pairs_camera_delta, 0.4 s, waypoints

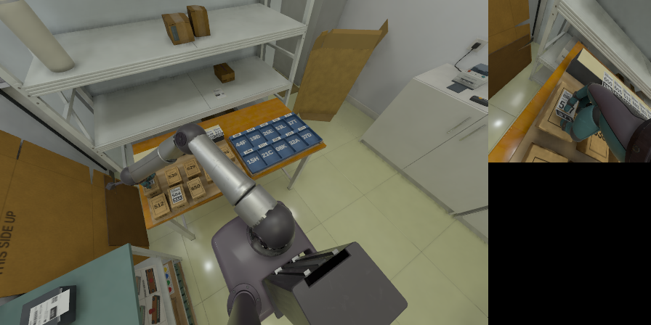R -513 117 881, 5 64 77, -47 -67 58, 8, tips 16 27 122, 21 57 123, 7 44 74, -10 40 66, -21 39 60. Base. Camera 1619, 0 -56 -83

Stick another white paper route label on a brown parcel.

position x=+1 y=+2 z=+1 rotation rx=-0.7 ry=+0.4 rz=-0.3 grip=+16 thumb thumb_x=-3 thumb_y=-6 thumb_z=+3 index index_x=+2 index_y=+19 index_z=+4 middle middle_x=+0 middle_y=+0 middle_z=+0 ring ring_x=+0 ring_y=+0 ring_z=+0 little little_x=+0 little_y=+0 little_z=-1 | base forward=+0 left=+0 turn_left=+0.0
